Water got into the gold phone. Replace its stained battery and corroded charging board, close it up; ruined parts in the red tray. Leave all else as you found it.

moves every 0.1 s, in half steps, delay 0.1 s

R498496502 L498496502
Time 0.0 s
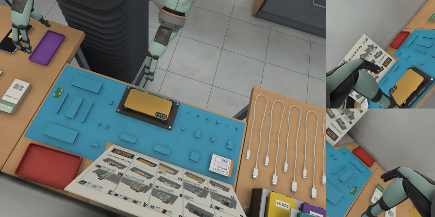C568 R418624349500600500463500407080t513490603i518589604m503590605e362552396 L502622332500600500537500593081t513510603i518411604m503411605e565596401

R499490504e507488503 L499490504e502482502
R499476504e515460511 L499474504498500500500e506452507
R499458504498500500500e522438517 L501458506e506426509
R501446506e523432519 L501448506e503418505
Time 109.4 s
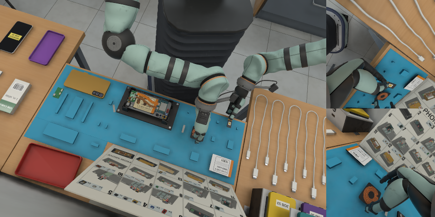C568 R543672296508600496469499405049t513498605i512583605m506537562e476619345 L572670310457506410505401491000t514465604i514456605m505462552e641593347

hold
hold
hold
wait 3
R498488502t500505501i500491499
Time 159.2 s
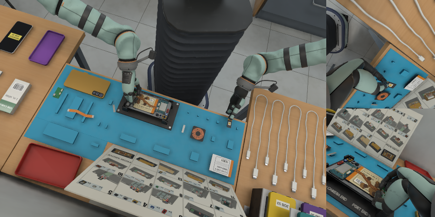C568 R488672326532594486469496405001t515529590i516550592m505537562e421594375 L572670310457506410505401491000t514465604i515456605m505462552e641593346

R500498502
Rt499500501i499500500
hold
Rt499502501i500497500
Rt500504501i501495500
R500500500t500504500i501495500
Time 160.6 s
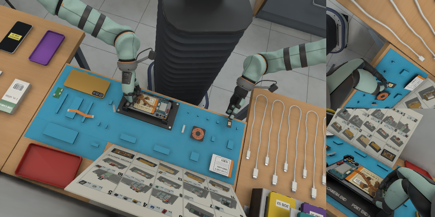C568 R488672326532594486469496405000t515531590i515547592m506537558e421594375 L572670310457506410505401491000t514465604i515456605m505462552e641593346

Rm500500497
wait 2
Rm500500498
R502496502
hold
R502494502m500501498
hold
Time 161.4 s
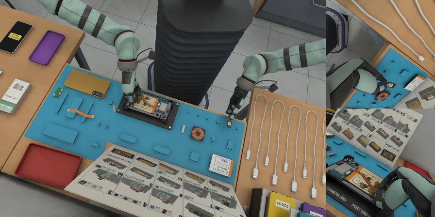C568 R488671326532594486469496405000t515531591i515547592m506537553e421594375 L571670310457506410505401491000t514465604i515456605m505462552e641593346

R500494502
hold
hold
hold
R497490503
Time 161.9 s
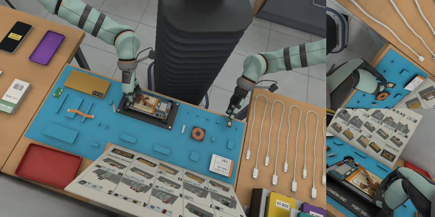C568 R488671326532594486469496405000t515532590i516545591m506538552e421594375 L572670310457506410505401491000t514465604i515456605m505462552e641593346

R490482502500498502500
R475484499501496504500
R460490497499494506500
R443494494499490506500
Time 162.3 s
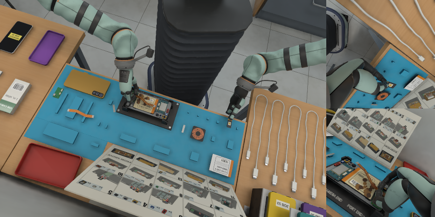C568 R485669326530594487470496405000t515532590i516545591m506538552e419590376 L572670310457506410505401491000t514465604i515456605m505462552e641593346

R431494493500488508500
R424494492500488510500
R423494493500486510500
R423494493500486510500
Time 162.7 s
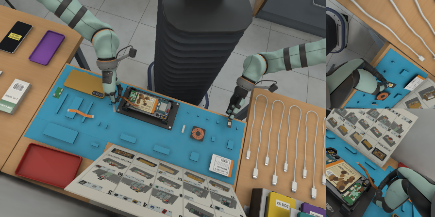C568 R468668324525596489480494402000t515532590i516545591m506538552e415576381 L571670310457506410505401491000t514465604i515456605m505462552e641593346

R423494495500488510500
R425500496500488510500t500506497i501495497
R428508500500490508500i501496498e498482509
R433514503499492506500e498492509
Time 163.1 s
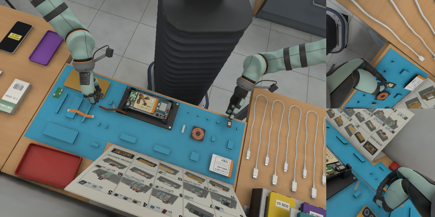C568 R451669322519598492490493401000t515534589i516543590m506538552e414570384 L571670310457506410505401491000t514465604i515456605m505462552e641593346

R449512503499494506500
R476504503t501505498
hold
Ri500495498
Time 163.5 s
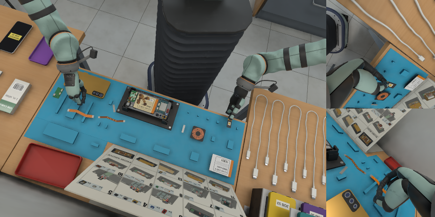C568 R442671323516598492494493400000t515534589i517543590m506538552e413570385 L571670310457506410505401491000t514465604i515456605m505462552e641593346

Rt500503498i500497499
Rt500502500i500500502
Rt500493508i498512511m499497512
Rt499476515i499530516m498509538
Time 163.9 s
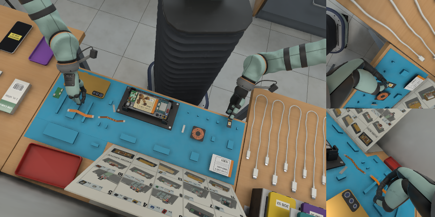C568 R442671323516598492494493400000t515533592i516545595m505537554e413570385 L571670310457506410505401491000t514465604i515456605m505462552e641593346

Rt497464513i500542510m498533550
Rt497464506i503533502m498553539
Rt500478500
R500496502t500489498i502506498m500524502
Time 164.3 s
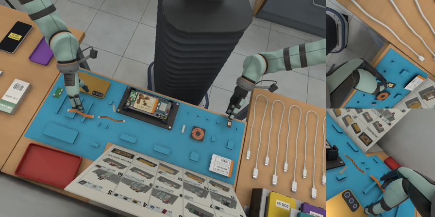C568 R442671323516598492494493400069t512498605i516586605m503573606e413570385 L571670310457506410505401491000t514465604i515456605m505462552e641593346

Rt500494498m501510499
hold
Rm500502500
Rt500499500
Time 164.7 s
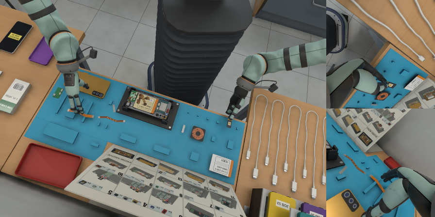C568 R442671323516598492494493400080t512489603i517589604m504590605e413570385 L571670310457506410505401491000t514465604i515456605m505462552e641593346

R502490502t500510502i500491502m500495500
R505476503t500516502i500485502m500490500
R513464501t500516501i500485501m500488500
R529458500500502502500t500511500i500489500m500488500
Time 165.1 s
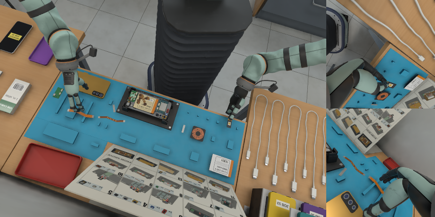C568 R443667323516598492494493400063t513503605i517576606m503581605e413566385 L571670310457506410505401491000t514465604i515456605m505462552e641593346

R549464501503506503500t500503500i500497500m500490500
R574480500503510505500t500503500i500498500m500495500
R594492497506514507500m500501500
R600496498506514509500t501510500i500495500m500500499
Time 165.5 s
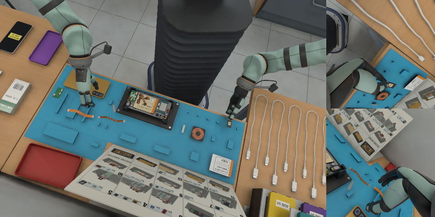C568 R458662322511599494486495401051t512508605i517571606m503572605e415568381 L572670310457506410505401491000t514465604i515456605m505462552e641593346

R603498501506514509500t500499500i500501500m500499500e521564440
R605498501506514509500t500507500i500495500m500495500
R602496498506514509500t500496500i500501500m500498501
R596496499506512509500m500499500
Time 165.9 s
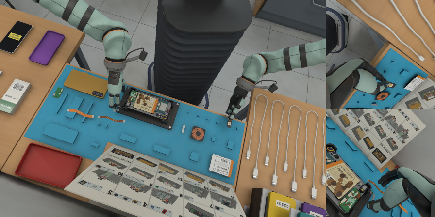C568 R480663322504600498476499403044t513512605i517568606m504570605e421584367 L571670310457506410505401491000t514465604i515456605m505462552e641593346

R582502500504510507500
R558512501501508506500
R535514500501504504500
R515506501
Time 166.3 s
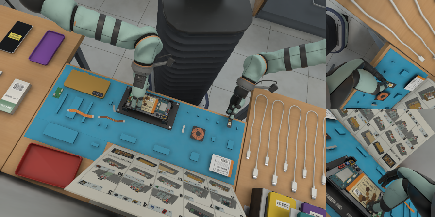C568 R493665322500600500470500404049t513508605i517570606m504570605e431597359 L572670310457506410505401491000t514465604i515456605m505462552e641593346

hold
R500498502
hold
R500500502e503496493
